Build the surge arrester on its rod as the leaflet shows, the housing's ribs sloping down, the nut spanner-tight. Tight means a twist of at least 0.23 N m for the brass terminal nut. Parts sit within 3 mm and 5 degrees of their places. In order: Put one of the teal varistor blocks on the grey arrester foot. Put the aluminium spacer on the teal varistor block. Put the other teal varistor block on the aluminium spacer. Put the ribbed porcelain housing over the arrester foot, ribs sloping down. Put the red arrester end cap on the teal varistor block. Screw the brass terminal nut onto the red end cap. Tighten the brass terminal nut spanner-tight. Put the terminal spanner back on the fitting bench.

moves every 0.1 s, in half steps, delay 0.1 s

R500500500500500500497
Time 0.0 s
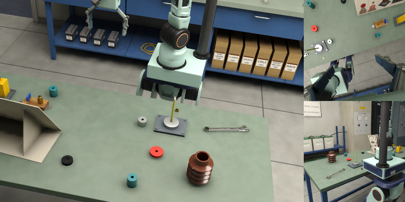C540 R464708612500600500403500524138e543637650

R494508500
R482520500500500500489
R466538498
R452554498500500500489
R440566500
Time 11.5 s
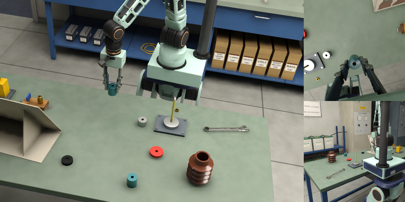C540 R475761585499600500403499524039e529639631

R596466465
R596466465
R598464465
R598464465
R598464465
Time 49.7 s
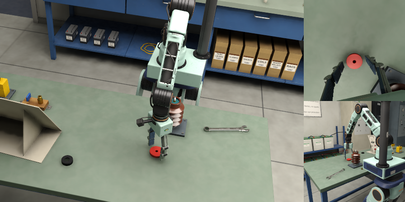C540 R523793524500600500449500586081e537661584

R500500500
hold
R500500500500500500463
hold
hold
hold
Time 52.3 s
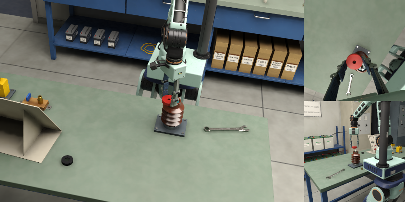C540 R533748558500600499449501586056e540637634

R504484516
hold
hold
hold
R514502512
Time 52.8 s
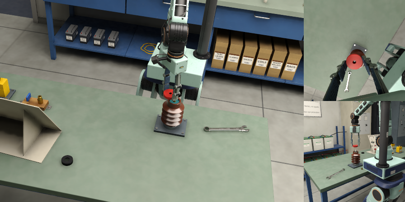C540 R534745561500600500449500586056e540637640

R526506524
R528510530500498500500
R524512526502498498500
R516516514
R506518504
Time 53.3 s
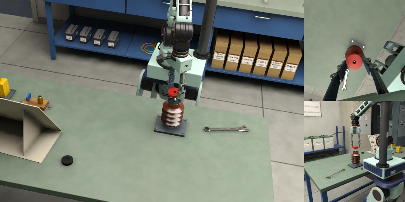C540 R539747567501600501448500586056e540637644

R502520502
R500518500
R500510500
hold
hold
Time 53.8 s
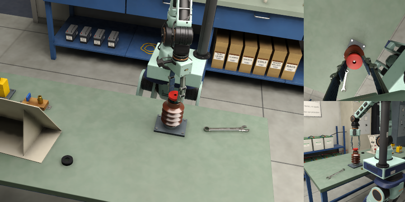C540 R540751567501600501448500586056e540637642

R500510500
R500522500
R500524500
R500518500
R500510500
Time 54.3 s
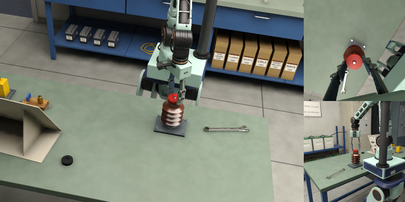C540 R540756567501600501448500586056e540637640

hold
hold
R500500500500500500500
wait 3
R500500500500500500516
hold
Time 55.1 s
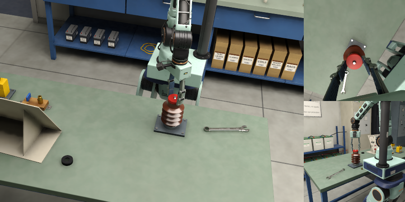C540 R540756567501600501448500586056e540637640

hold
hold
hold
R500492500
R500480500
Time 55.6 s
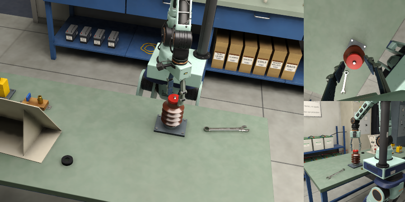C540 R540756567501600501448500586073e540637640

R500464500
R500452500
R500454500
R500466500
R500480500
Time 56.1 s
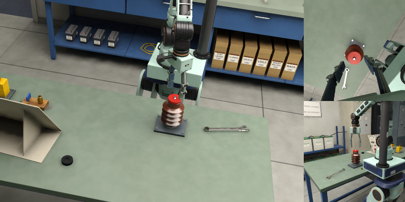C540 R540746567501600500448500586072e540637645

hold
hold
hold
hold
Re490500498
hold
